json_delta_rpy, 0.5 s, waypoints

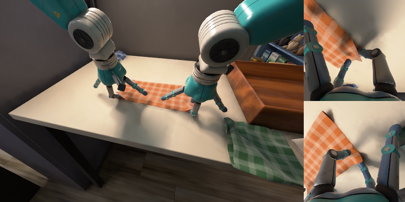R 466 -37 22, 27 0 -96, -96 2 -27, 26, tips 0 -20 123, 90 0 114, 0 20 123, -96 0 109. L 478 221 22, 28 0 -96, -96 -1 -28, 26, tips 0 20 123, 96 0 109, 0 -20 123, -96 0 108. Base. Head 14 40. Camera 159 21 280, 74 19 -65, 25 -97 0

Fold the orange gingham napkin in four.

{"right": {"position": {"x": -9.6, "y": -0.8, "z": 6.5}, "rotation": {"roll": 0.0, "pitch": 0.0, "yaw": -0.1}, "thumb": {"thumb_x": 0.0, "thumb_y": 0.1, "thumb_z": 0.0}, "index": {"index_x": 3.4, "index_y": 0.0, "index_z": -3.2}, "middle": {"middle_x": 0.0, "middle_y": 0.1, "middle_z": 0.0}, "ring": {"ring_x": 0.3, "ring_y": 0.0, "ring_z": 0.3}}, "left": {"position": {"x": -10.3, "y": 0.1, "z": 5.6}, "index": {"index_x": -0.3, "index_y": 0.0, "index_z": 0.1}, "middle": {"middle_x": 0.0, "middle_y": 0.1, "middle_z": 0.0}, "ring": {"ring_x": 0.4, "ring_y": 0.0, "ring_z": 0.5}}, "head": {"pan": 0.0, "tilt": -0.1}}
